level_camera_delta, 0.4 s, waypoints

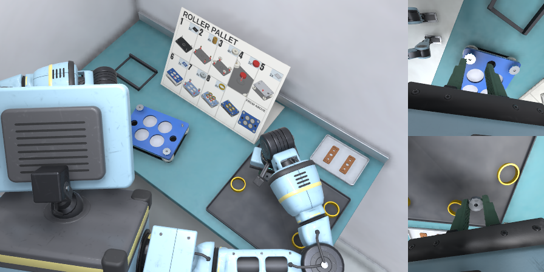R 170 1136 508, -1 100 0, -95 -1 30, 24. L -294 1131 704, 0 100 1, 37 -1 93, 35. Base. Camera 1231, -2 87 50, 100 2 0

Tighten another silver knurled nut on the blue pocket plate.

R423499562501472500476 L507526492500500500500 B500500500
